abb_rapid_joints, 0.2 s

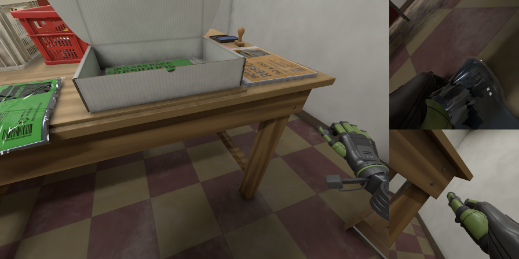R joints 46 79 -63 121 -18 -41 98, 545 -340 611, 74 0 -68, 68 0 74, 0, tips 64 96 80, 23 80 105, 4 84 111, -13 78 106, -31 68 91. L joints -21 13 22 36 -45 24 52, 95 420 12, -3 0 -100, -97 -25 3, 96, tips 15 12 123, 21 -108 123, 4 -117 119, -13 -110 120, -28 -106 101. Torso joints 11. Base. Head 10 40. Camera 102 13 990, 76 13 -64, 17 -99 0
T_ROB_R: MoveAbsJ [46.1,79.1,-62.8,120.6,-17.8,-40.7,98.3], vmax, fine, tool0;
T_ROB_R: g_MoveTo 0.0;
T_ROB_R: Set_thumb [64.4,95.7,79.6];
T_ROB_R: Set_index [22.8,80.4,105.2];
T_ROB_R: Set_middle [4.4,84.1,111.1];
T_ROB_R: Set_ring [-13.1,77.8,105.9];
T_ROB_R: Set_little [-31.4,68.2,90.9];
T_ROB_L: MoveAbsJ [-21.4,13.1,21.5,35.7,-44.8,23.9,52.1], vmax, fine, tool0;
T_ROB_L: g_MoveTo 96.0;
T_ROB_L: Set_thumb [14.7,12.2,123.0];
T_ROB_L: Set_index [20.6,-107.6,123.4];
T_ROB_L: Set_middle [3.8,-116.8,119.0];
T_ROB_L: Set_ring [-12.6,-110.2,120.4];
T_ROB_L: Set_little [-28.3,-106.2,101.1];
Set_torso [10.6];
Set_base [0.0,0.0,0.0];
Set_head [9.9,40.0];

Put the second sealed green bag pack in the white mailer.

T_ROB_R: MoveAbsJ [46.1,79.1,-62.8,120.7,-17.7,-40.8,98.2], vmax, fine, tool0;
T_ROB_R: g_MoveTo 0.2;
T_ROB_R: Set_thumb [64.3,95.6,79.3];
T_ROB_R: Set_index [22.8,80.3,105.2];
T_ROB_R: Set_middle [4.4,84.2,111.2];
T_ROB_R: Set_little [-31.5,68.1,90.9];
T_ROB_L: MoveAbsJ [-21.7,12.4,22.9,34.7,-44.3,25.3,50.1], vmax, fine, tool0;
T_ROB_L: g_MoveTo 92.0;
T_ROB_L: Set_thumb [14.9,7.9,124.3];
T_ROB_L: Set_index [20.7,-105.8,124.0];
T_ROB_L: Set_middle [3.7,-116.9,119.5];
T_ROB_L: Set_ring [-12.8,-109.1,120.8];
T_ROB_L: Set_little [-28.4,-105.5,101.7];
Set_base [-0.1,0.1,0.0];
